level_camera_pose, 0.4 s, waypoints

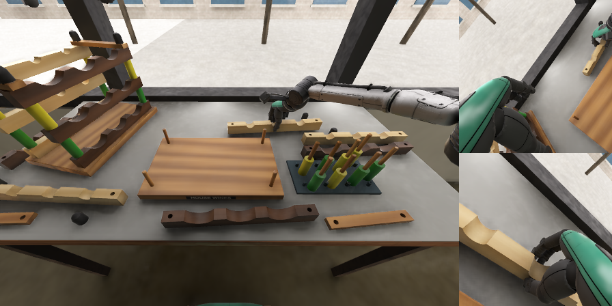R 182 393 541, 0 100 0, -8 0 100, 22, tips 15 29 124, 23 67 125, 6 66 125, -9 40 58, -21 40 53. L -252 8 363, 0 100 0, -42 0 -91, 96, tips 15 12 123, 21 -106 124, 4 -106 125, -13 -107 122, -28 -104 102. Base. Head 0 30. Camera 1183, 0 71 70, 100 0 0
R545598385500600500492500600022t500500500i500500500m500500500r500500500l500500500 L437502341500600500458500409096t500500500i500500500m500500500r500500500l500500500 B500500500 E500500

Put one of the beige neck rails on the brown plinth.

R538579377500600500491500600008t502523491i498488496m500487495r500501499l500501499 L437502341500600500459500409096 B500499500
